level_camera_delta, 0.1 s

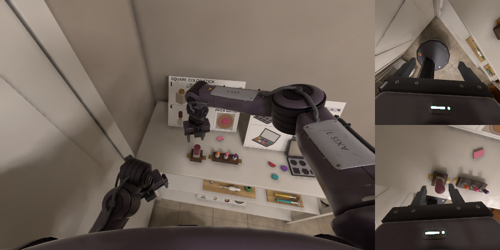R 39 652 414, 0 100 1, 99 0 17, 56. L -133 619 153, 1 100 0, 84 0 54, 110. Base. Camera 1634, 0 80 61, 100 0 0

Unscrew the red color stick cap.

R502503493500500500494 L500500500 B500500500
